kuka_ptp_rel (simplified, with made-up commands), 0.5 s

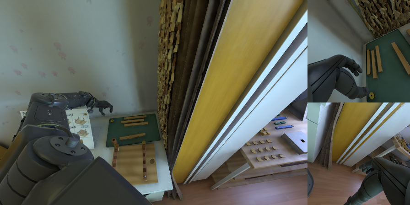R joints -25 38 -33 85 -10 -16 42, 222 -260 734, -9 -3 -100, 95 29 -10, 81, tips 13 -10 103, 18 89 104, 3 90 105, -11 90 102, -24 88 86. L joints 32 74 -76 43 -17 42 87, 383 636 947, -1 0 -100, -96 29 1, 35, tips 13 -15 104, 20 -63 105, 5 -63 105, -8 -34 55, -18 -33 50. Torso joints 924. Base. Head 35 45. Camera 118 49 1597, 58 41 -70, 58 -81 0

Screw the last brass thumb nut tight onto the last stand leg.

L: PTP_REL {A1 16.20, A2 1.52, A3 -17.51, A4 4.79, A5 -20.23, A6 -18.76, A7 47.48}
L: GRIP(34.9)
